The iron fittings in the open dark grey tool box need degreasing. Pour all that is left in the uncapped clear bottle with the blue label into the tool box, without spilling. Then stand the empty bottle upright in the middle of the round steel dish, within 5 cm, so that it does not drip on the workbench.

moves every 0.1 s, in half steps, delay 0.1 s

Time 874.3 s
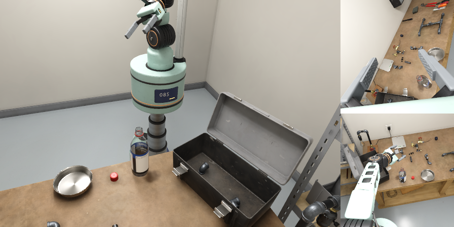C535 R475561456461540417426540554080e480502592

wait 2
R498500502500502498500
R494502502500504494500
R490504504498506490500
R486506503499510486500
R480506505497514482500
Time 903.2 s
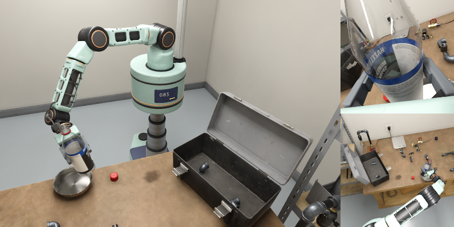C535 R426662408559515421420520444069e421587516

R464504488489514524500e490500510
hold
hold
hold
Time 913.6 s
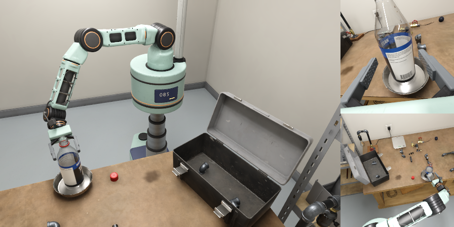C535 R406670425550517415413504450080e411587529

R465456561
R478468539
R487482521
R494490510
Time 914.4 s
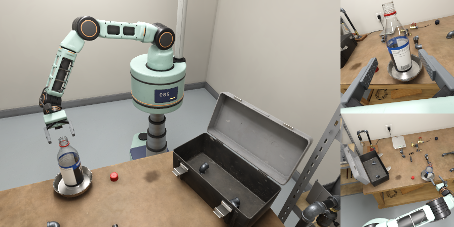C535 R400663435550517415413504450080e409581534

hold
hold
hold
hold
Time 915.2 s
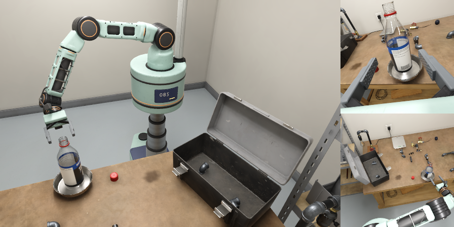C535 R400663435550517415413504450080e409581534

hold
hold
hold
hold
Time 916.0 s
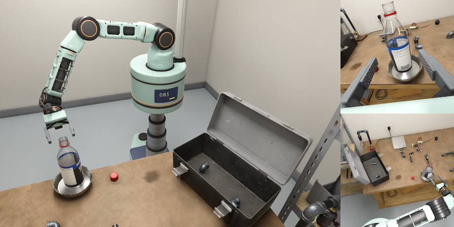C535 R400663435550517415413504450080e409581534

hold
hold
hold
hold
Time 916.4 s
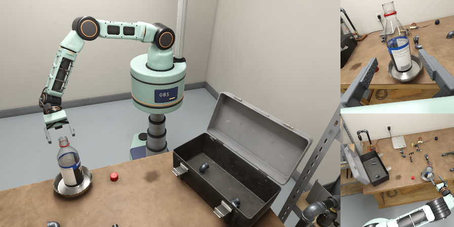C535 R400663435550517415413504450080e409581534

hold
hold
hold
hold
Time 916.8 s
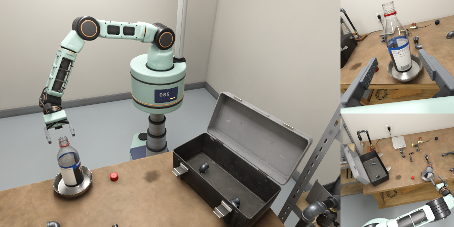C535 R400663435550517415413504450080e409581534

done
